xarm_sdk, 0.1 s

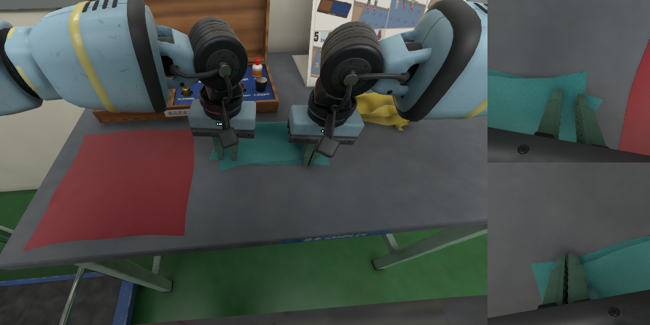R 485 -159 14, 1 -1 -100, 12 99 0, 2. L 511 10 14, 0 0 -100, 13 99 0, 17. Base. Head -4 53. Camera 230 -5 354, 60 -4 -80, -7 -100 0
right.set_servo_cartesian([485.2, -159.0, 14.2, -179.8, 0.7, 172.9])
right.set_gripper_position(18)
left.set_servo_cartesian([511.5, 10.4, 14.0, -179.7, -0.2, 172.5])
left.set_gripper_position(131)
base.move(0.0, 0.0, 0.0)
head.move(-4.0, 53.1)

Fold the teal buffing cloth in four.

right.set_servo_cartesian([485.1, -159.3, 12.2, -179.7, 0.4, 173.0])
right.set_gripper_position(35)
left.set_servo_cartesian([520.0, 17.8, 13.0, -179.8, -0.2, 172.5])
base.move(0.2, 0.0, 0.0)
